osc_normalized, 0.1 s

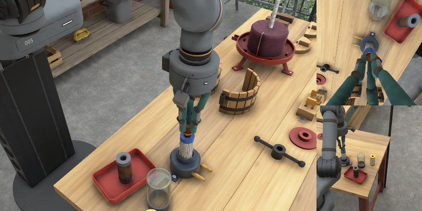R 609 74 924, 0 0 -100, -50 -87 0, 14. Base. Camera 863 -373 1465, -45 58 -68, 79 61 0

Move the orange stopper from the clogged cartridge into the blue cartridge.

[0.000, 0.002, -0.036, 0.000, 0.000, 0.000, 1.00, 0.000, 0.000, 0.000]
